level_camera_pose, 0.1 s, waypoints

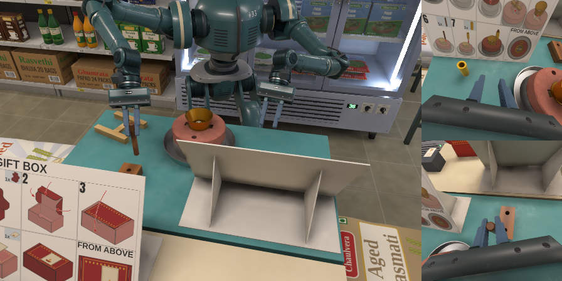R -219 542 728, 9 74 -67, -99 -1 -14, 15. L 181 578 826, -26 71 -65, -93 0 37, 30. Base. Camera 722, 0 62 79, 100 0 0
R445636432509574433401499486015 L545645457474571435407500537030 B500500500

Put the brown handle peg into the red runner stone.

R456627449514574435403499478000
